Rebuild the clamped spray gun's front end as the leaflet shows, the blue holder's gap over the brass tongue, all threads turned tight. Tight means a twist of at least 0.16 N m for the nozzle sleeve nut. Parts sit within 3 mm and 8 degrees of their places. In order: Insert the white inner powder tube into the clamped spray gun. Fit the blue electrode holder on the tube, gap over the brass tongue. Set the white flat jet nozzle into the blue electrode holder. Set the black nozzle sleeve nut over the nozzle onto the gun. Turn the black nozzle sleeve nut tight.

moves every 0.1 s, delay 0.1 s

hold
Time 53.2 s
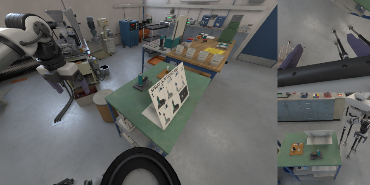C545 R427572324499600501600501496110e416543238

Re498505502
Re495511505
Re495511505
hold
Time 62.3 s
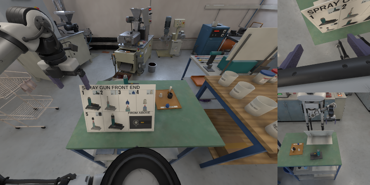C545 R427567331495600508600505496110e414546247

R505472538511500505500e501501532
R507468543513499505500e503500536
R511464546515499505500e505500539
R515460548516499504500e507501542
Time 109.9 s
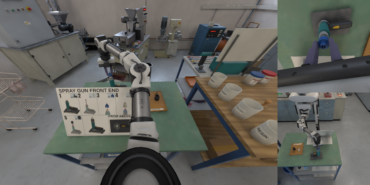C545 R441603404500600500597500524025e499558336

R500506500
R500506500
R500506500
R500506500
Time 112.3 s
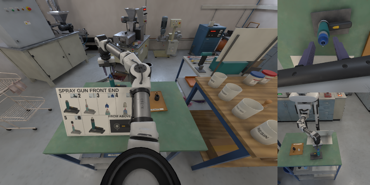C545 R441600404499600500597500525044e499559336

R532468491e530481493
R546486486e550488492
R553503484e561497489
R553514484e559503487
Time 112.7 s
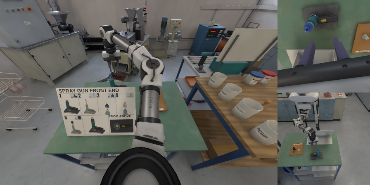C545 R459590398500600501597500525044e517552332

R551521484
R550526484
R549528485
R548530485e545514479
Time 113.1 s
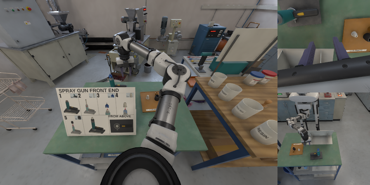C545 R480600392500600500597500525044e539557325

R546531485e541513478
R545533486e538515477
R544534487e535518477
R542535487e531517477
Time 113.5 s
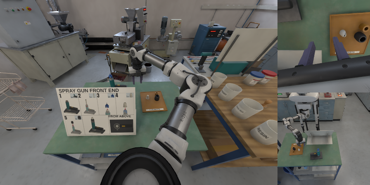C545 R499614386500600500597500525044e556563316

R537533488
R531531490500500500500
R525528493
R520526494
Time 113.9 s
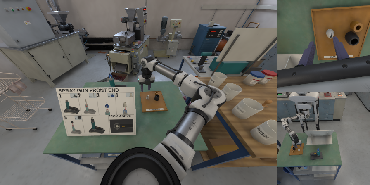C545 R513627382500600500597500525044e565570308

R512518496
R505510498
Re500498500
hold
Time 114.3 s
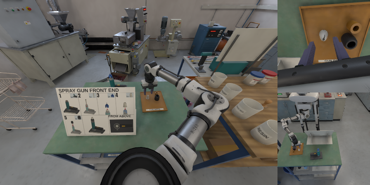C545 R516632381500600500597500525044e567573306

hold
hold
R500509501
R500518501
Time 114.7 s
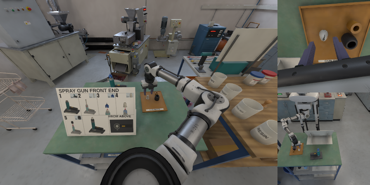C545 R516634381500600500597500525044e567573306

R499522501
R500519500
R500515500
R500511500
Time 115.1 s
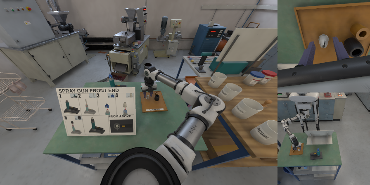C545 R516641381500600500597500525044e567577307

hold
R500502500
hold
R500500500500500500460
R500500500500500500460
R500500500500500500460
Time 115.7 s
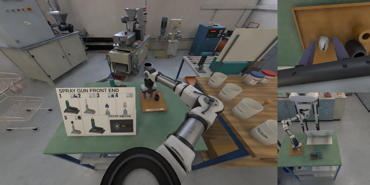C545 R516643381500600500597500525044e567579307

hold
R500500500500500500463
hold
hold
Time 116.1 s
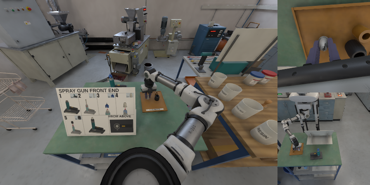C545 R516643381500600500597500525020e567579307

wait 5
R498487501500503500500
R494474502500506500500e497484503
R484465505500510500500e491479509
R473463508500514500500e485479514
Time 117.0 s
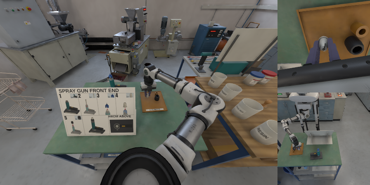C545 R513634382500600500599500517020e565573308

R465465510500517500500e478480520
R462466512500517500500
R460467513500517500500
R458469513500518500500
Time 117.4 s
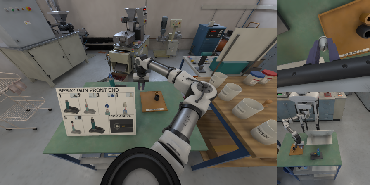C545 R497619387500600500600500492020e555565317

R457471513500518500500e465483523
R456472513500517500500e464482520
R456473513500517500500e461483519
R456474513500518500500e458487519
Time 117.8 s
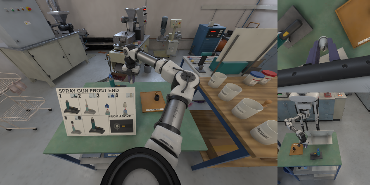C545 R479608392500600500594500467020e539559326

R455475514500518499500e455487517
R454476514500517499500e453488514
R455478514501516500500e452489512
R457481513501516500500e452493510
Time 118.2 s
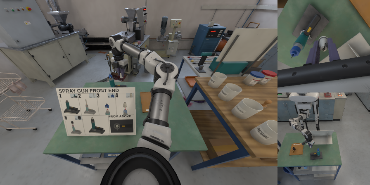C545 R460597398500600500583500444020e520554332

R461484512501515500500e454493507
R464489511500513500500
R470495509500511500500
R476501507501509500500
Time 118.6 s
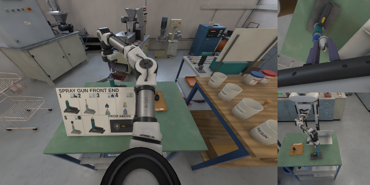C545 R445592402500600499571500429020e501552334

R486504505501505500500
R495504502
hold
R501501500500500500500
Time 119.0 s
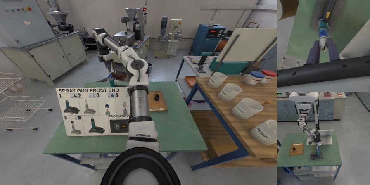C545 R441593404500600500567501426020e496553335

hold
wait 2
R499502501
R499503501
R499505501
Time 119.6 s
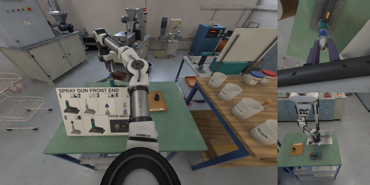C545 R441594404500600500567500426020e496554335

R500505500
R500506500
R500505500
R500506500
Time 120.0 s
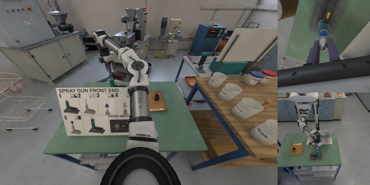C545 R441596404500600500567500426020e497555335

R500506500
R500506500
R500506500
R500506500
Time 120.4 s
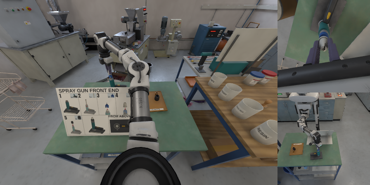C545 R441599404500600500567500426020e498556335

R500506500
R500506500
R500505500
R500505500
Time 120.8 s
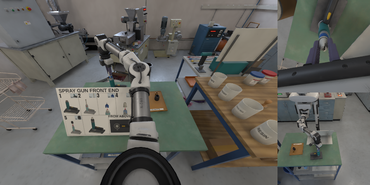C545 R441601404499600500567501426020e498558336

R500506500
hold
R500501500
hold
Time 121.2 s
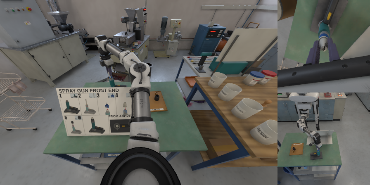C545 R441601404499600501567501426020e499558336

hold
R500501500
hold
hold
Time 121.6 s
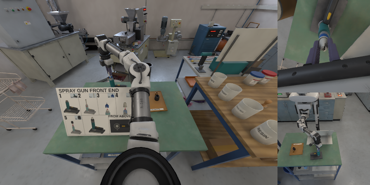C545 R441601404499600500567501426020e498558336

R500501500500500500516
hold
hold
hold
hold
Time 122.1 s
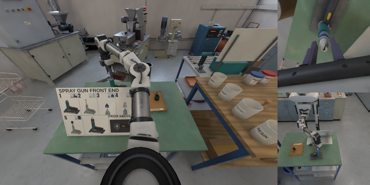C545 R441602404499600500567501426036e499558336

hold
R500495500500500500522
R500482500
R505471499500498500500
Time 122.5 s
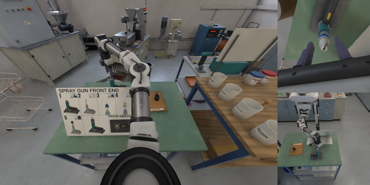C545 R441599404499600500567500426058e498557335

R520470495500492500500
R536479490500486500500
R548493487500482500500e553493493
R552506486500481500500e558498490
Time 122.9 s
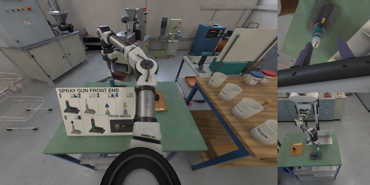C545 R454590400500600501579501439058e511552333

R554514485499481500500e558504487
R553517485499481501500e555510486
R553520485499481501500e552511483
R552521485500481500500
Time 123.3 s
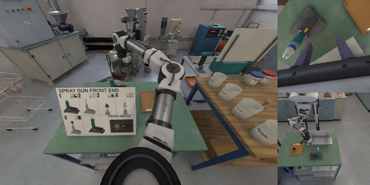C545 R473596395499600500592501460058e529554329

R551522485500481500500
R550523486499481500500e541515478
R550525486499481500500e538513476
R550526486500481500500
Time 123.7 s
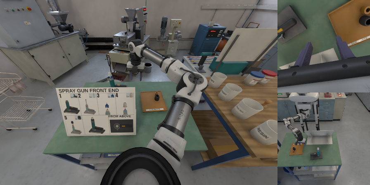C545 R497607388500600500600500490058e553561318

R549527486500481500500
R548527487500481500500
R546528487499482500500e527516474
R543527487499483500500e524514474
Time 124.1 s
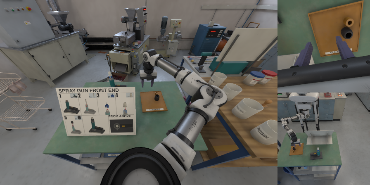C545 R518618383500600500598500518058e566569307

R539526489500484500500e519513478
R533525491500486500500e516514480
R526523493500488500500e512513484
R518520494500491500500e508511489
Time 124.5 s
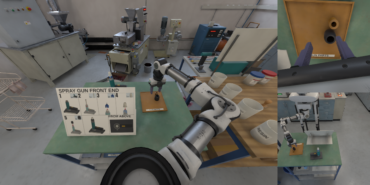C545 R531628379500600500593500536058e572574300

R510514497500495500500e504505494
R503506500500498500500e501500498
Re500501500
R500500500
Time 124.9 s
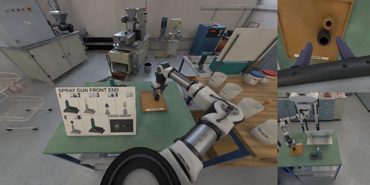C545 R535632378499600500590501543058e574576297

hold
hold
R500509500
R500517499
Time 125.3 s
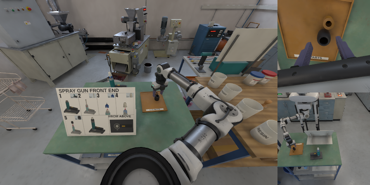C545 R535633378500600500591500542058e574577297

R500521499
R500519500
R500515500
R500510500
